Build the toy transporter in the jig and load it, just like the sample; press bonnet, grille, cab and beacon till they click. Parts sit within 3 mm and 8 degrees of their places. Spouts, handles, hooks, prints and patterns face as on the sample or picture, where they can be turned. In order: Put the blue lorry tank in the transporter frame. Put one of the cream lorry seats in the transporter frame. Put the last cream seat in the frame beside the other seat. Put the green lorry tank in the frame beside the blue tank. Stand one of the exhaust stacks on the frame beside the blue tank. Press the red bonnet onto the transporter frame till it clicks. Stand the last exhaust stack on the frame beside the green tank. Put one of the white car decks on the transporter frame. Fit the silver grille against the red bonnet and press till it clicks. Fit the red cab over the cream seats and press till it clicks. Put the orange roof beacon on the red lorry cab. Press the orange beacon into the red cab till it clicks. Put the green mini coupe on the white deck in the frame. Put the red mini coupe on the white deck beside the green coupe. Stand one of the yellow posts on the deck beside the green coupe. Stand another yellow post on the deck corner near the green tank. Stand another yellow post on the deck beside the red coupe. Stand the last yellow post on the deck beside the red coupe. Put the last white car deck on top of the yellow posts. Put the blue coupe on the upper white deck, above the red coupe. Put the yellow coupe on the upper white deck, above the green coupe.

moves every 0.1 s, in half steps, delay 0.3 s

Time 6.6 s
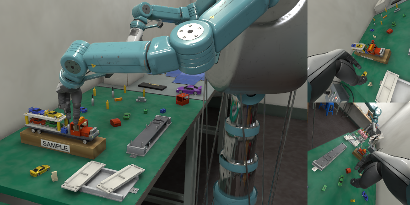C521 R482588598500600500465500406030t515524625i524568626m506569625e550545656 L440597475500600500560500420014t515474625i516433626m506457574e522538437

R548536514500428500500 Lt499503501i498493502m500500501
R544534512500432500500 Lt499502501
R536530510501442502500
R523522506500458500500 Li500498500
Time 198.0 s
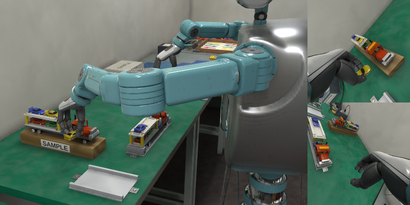C521 R514604606500600500401500485031t515524624i523570626m506570626e602561642 L441615494499600500586500448021t515472624i524436626m506436626e494557417

L611500582501490497500e467500580
L608502586502488499500e465504596
L605500588500488500500e469506615
L600500592499490498500e478508628
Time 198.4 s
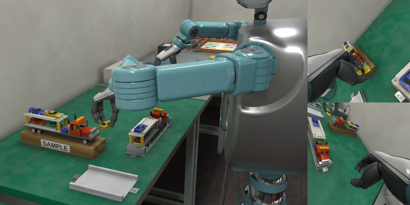C521 R514604606500600500401500485031t515524624i523570626m506570626e602561642 L465615510499600499589500455021t515472624i524436626m506436626e491556424

L587506584501492497500e490510625
L568518570502492499500
L547528548500494500500
L525528527
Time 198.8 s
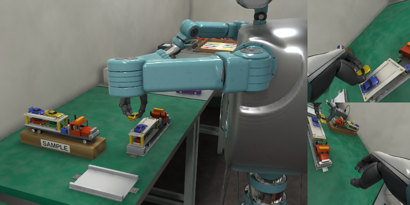C521 R514604606500600500401500485031t515524624i523570626m506570626e602561642 L487615529500600500592500462021t515472624i524436626m506436626e485557447

L511522512
hold
hold
hold
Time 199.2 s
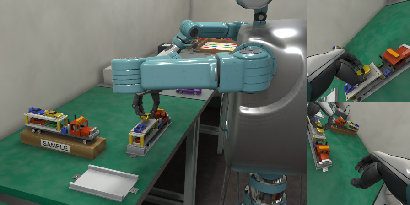C521 R514604606500600500401500485031t515524624i523570626m506570626e602561642 L495620537500600500594500465021t515472624i524436626m506436626e485562464

hold
L502502499
L502506499503500501500
L502508499
L500508500500500500500
L500508500
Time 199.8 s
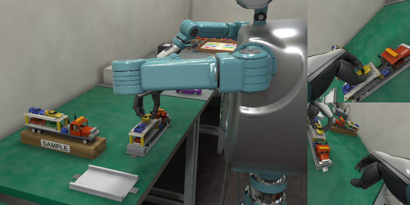C521 R514604606500600500401500485031t515524624i523570626m506570626e602561642 L495621538500600500594500465021t515472624i524436626m506436626e485563464

L500510500
L500510500
L500510500
hold
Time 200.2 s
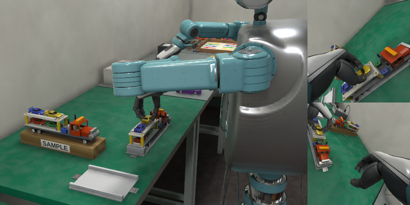C521 R514604606500600500401500485031t515524624i523570626m506570626e602561642 L496622538500600500594500465021t515472624i524436626m506436626e485564464

hold
Lt502490498i499506498m500505498
L502504499t501497499i500502499m500502499
L502502499t500501500i500499500m500499500
L500500500t500501500i500499500m500499500
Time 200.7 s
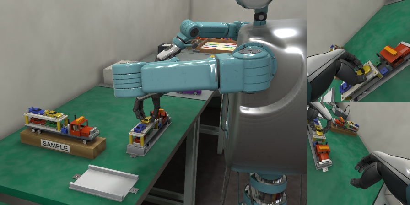C521 R514604605500600500401500485031t515524624i523570626m506570626e602561642 L496623538500600501594501465021t515472624i524436626m506436625e485565464

L500498500t500501500i500498500m500498500
L500496500t500502500i500497500m500497500
L500484500t500504500i500496500m500496500
L496470501500504500500t500502500i500496500
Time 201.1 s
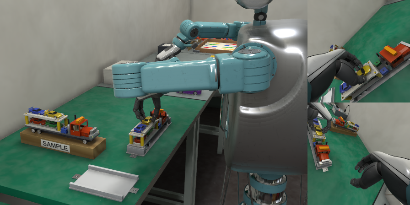C521 R514604606500600500401500485031t515524624i523570626m506570626e602561642 L496623538500600500594500465024t515474624i524435626m507434626e485565464

L481448501500512500500t500507500i500492500m500493500e496460479
L462430501500524500500t500507500i500492500m500492500
L438430501499542498500t500505500m500494500
L416446501499558498500
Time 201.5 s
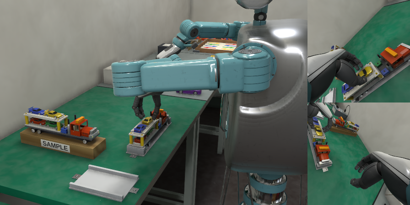C521 R514604606500600500401500485031t515524624i523570626m506570626e602561642 L495620538500600500593500464031t515477624i524431626m507431626e485563464

L397468501500566500500
L389484503500570500500
L397496501500566500500
L412498501501558502500
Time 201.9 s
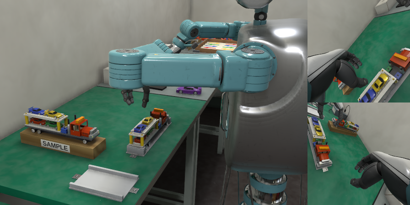C521 R514604606500600500401500485031t515524624i523570626m506570626e602561642 L484607538501600499580499440045t515483624i524423626m507423626e484554452

L438500501502542503500e499504503
L462500501501526502500
L484500501501514502500
hold
